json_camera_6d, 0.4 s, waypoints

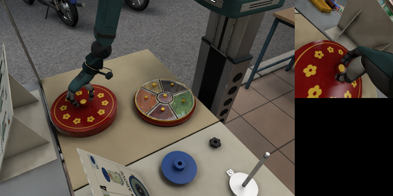R -265 11 887, -1 71 70, -89 32 -33, 42, tips 15 18 124, 24 75 125, 6 76 126. Base. Camera 701, 1 -71 -70
{"arm": {"position": [-0.265, 0.011, 0.887], "rotation": [0.461, 0.627, -0.628, -0.887, 0.317, -0.335], "gripper": 0.042, "thumb": [0.015, 0.018, 0.124], "index": [0.024, 0.075, 0.125], "middle": [0.006, 0.076, 0.126]}, "base": [0.000, 0.000, 0.000]}

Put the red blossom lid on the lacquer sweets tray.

{"arm": {"position": [-0.265, 0.019, 0.895], "rotation": [0.472, 0.624, -0.623, -0.881, 0.328, -0.340], "gripper": 0.033, "thumb": [0.015, 0.023, 0.124], "index": [0.024, 0.070, 0.125], "middle": [0.006, 0.071, 0.126]}, "base": [0.000, 0.000, 0.000]}
